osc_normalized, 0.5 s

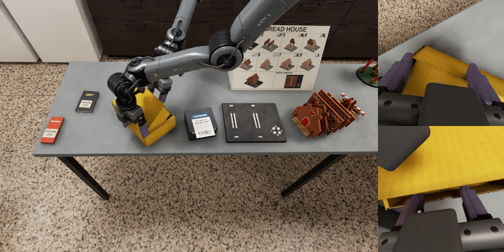R 383 20 958, 35 12 -93, 32 -95 0, 62. L 501 122 947, 0 18 -98, 50 -85 -15, 94. Base. Camera 516 624 1678, -25 -49 -83, -91 40 3

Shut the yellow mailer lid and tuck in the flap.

[0.056, 0.011, -0.076, 0.000, 0.000, 0.000, -0.33, 0.000, 0.000, 0.000, 0.000, 0.000, 0.000, -0.99, 0.000, 0.000, 0.000]
